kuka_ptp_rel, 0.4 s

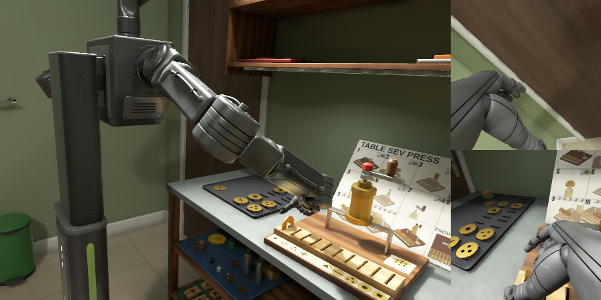R joints -34 71 4 89 141 -42 -40, 371 -402 940, -6 69 -72, 100 8 0, 36, tips 12 5 105, 13 72 105, 5 36 61, -8 34 55, -18 33 49. L joints 116 130 -86 117 76 -63 10, 293 608 1241, 31 14 -94, -85 -40 -34, 81, tips 13 10 103, 18 -89 104, 3 -90 105, -11 -90 102, -24 -88 86. Torso joints 851. Base. Camera -287 -917 1304, 60 76 -24, 79 -60 6

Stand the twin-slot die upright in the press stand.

R: PTP_REL {A1 36.18, A2 -2.64, A3 -27.07, A4 4.49, A5 -34.83, A6 -0.79, A7 16.40}
R: GRIP(41.1)
R: SET_thumb({thumb_x 0.0, thumb_y -3.3, thumb_z 0.0})
R: SET_index({index_x 0.0, index_y 3.0, index_z 0.0})
R: SET_ring({ring_x 0.0, ring_y -0.4, ring_z 1.1})
